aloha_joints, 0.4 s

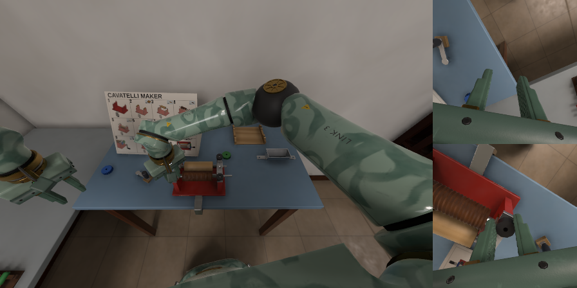R joints 97 -6 -110 79 -111 85 -151, 428 87 126, 1 -1 -100, -52 85 -2, 25. L joints 122 74 -124 122 -117 93 -124, 386 351 197, 0 -1 -100, -62 79 -1, 36. Torso joints 335. Base. Camera 144 -15 590, 66 -13 -74, -19 -98 0
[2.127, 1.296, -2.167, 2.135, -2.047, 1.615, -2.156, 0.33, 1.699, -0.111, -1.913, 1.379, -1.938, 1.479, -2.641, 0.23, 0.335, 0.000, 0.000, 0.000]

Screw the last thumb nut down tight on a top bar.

[2.129, 1.294, -2.166, 2.137, -2.047, 1.618, -2.155, 0.33, 1.645, -0.091, -1.853, 1.378, -2.025, 1.546, -1.750, 0.01, 0.335, 0.000, 0.000, 0.000]
